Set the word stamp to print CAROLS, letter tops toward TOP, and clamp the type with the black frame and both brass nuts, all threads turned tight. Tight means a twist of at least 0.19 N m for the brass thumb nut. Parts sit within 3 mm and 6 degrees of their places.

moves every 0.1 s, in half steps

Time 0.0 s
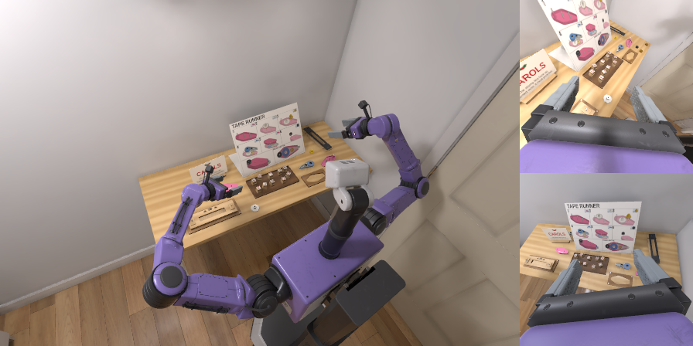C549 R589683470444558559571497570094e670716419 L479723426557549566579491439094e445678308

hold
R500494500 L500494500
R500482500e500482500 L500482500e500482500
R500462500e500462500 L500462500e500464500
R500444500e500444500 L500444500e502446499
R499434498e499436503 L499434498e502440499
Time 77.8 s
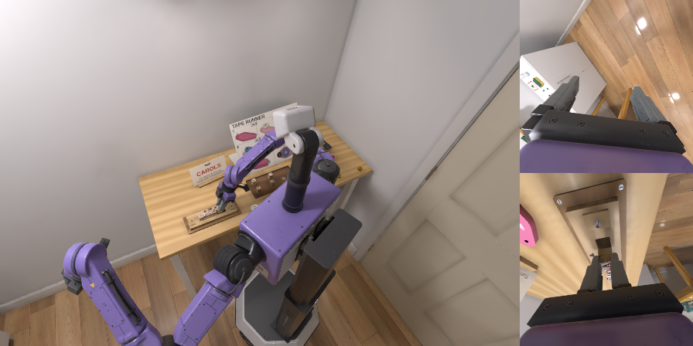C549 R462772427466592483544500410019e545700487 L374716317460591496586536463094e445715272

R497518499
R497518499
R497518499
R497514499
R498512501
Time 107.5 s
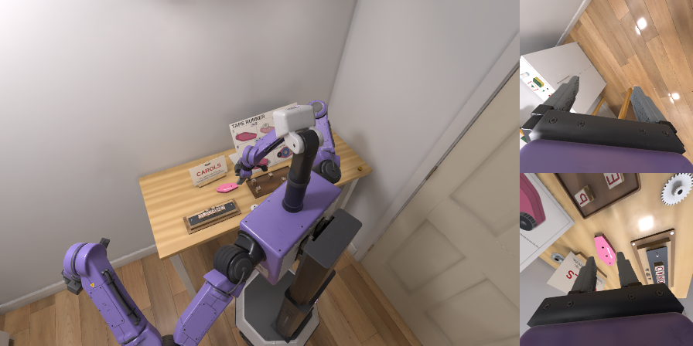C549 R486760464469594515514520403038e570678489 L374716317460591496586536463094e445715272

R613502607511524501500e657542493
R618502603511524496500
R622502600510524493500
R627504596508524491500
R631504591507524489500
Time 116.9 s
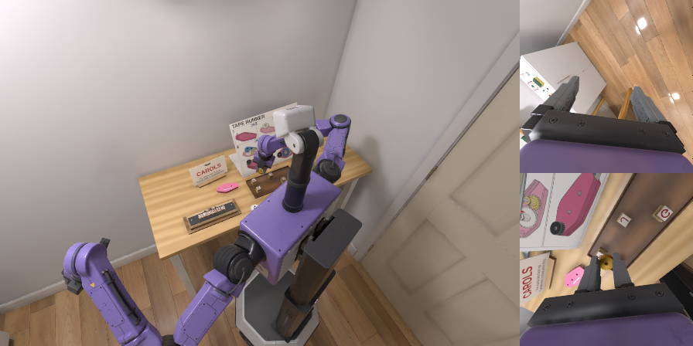C549 R509760473489599511594514468025e596692487 L374716317459591496586536463094e445715272

R367498424502448506500e352476530
R369498422501446504500e350486518
R370498419501446502500e349496506
R373498416503446501500
R376500413500448500500
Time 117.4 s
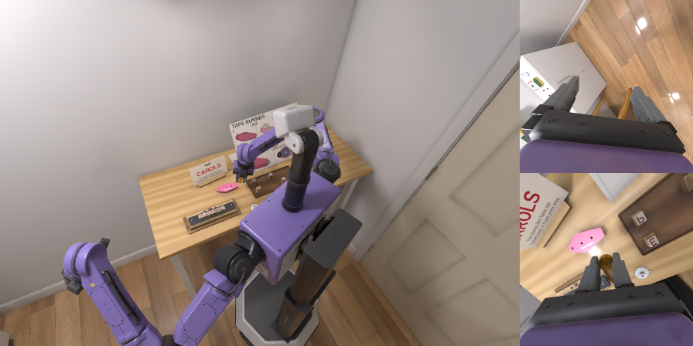C549 R484760458484598508599515504025e566688491 L374716317459591496586536463094e445715272

R379500410501448497500e356502470
R381498407501448496500e359506458
R382498405500446494500e359514446
R386496404500446494500e367516437
R388498403500448492500e375520428
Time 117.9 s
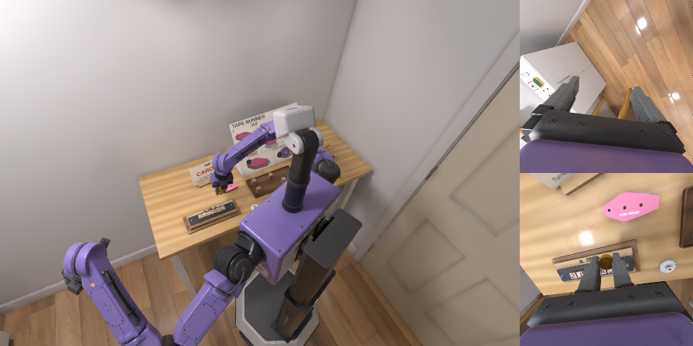C549 R460760439487599503591511539025e537689483 L374716317459591496586536463094e445715272

R392498402501448489500e379522416
R395500401501450489500e384524404
R398500402500450487500e388530391
R403506405500450487500
R411512411500454487500
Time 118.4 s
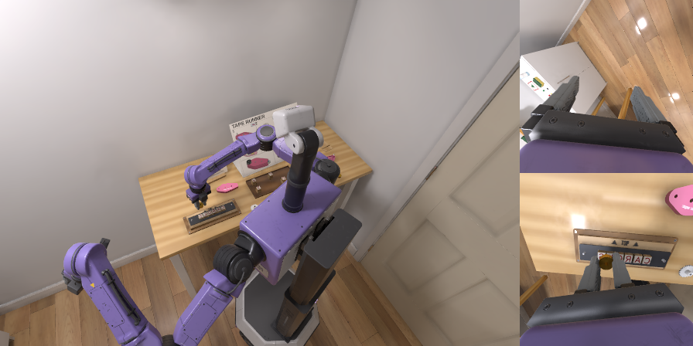C549 R440760420496600500573503568025e514694463 L374716317460591496586536463094e445715272

R435524434501466491500
R460530460501478496500
R483526485
hold
hold
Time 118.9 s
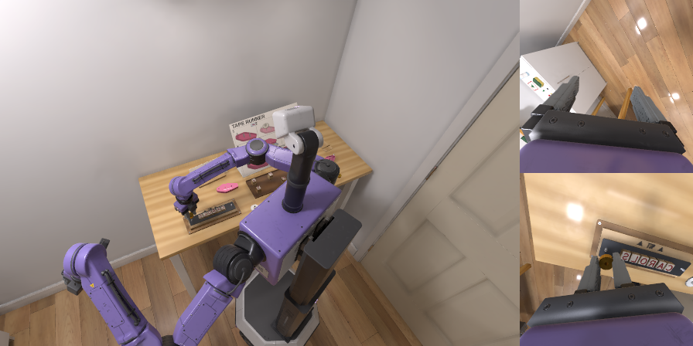C549 R431765411500600500561500579025e505699450 L374716317460591496586536463094e445715272

hold
hold
hold
hold
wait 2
R498508501
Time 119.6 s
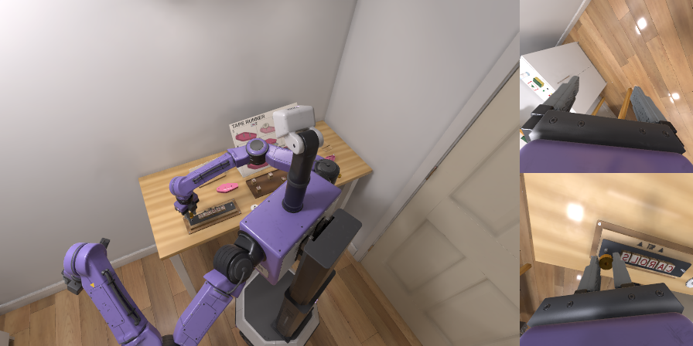C549 R431765411500600500561500579025e505699450 L374716317460591496586536463094e445715272

R496518501
R497532503
R497540503e498530494
R499538503
R500532500
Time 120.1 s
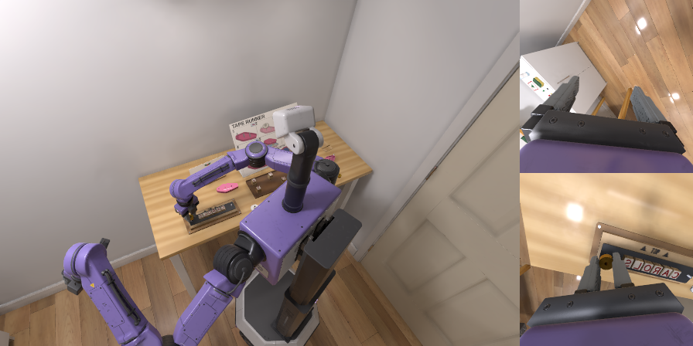C549 R431771412500600500561500579025e505703449 L374716317460591496586536463094e445715272

R500522500
R501514502
R500508500
R499504498
R501502497
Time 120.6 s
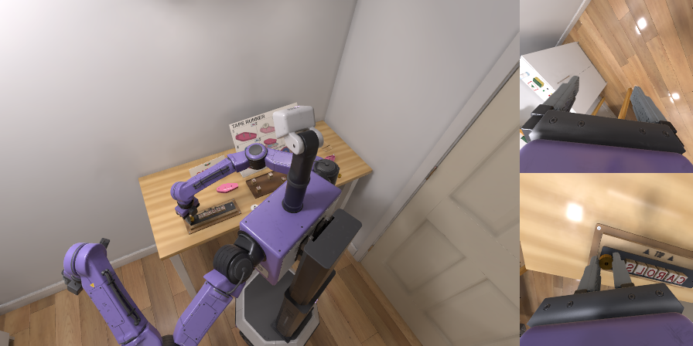C549 R431774412500600500561500579025e505705448 L374716317460591496586536463094e445715272

R502502499
R503504501
R501508502
hold
hold
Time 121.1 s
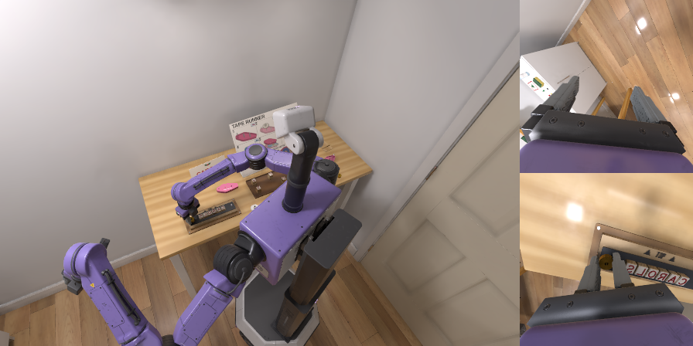C549 R431775412500600500561500579025e505705448 L374716317460591496586536463094e445715272

R500502500
hold
hold
R500502500500544500500
R500502500500588500500e497488497
R500502500500626500500
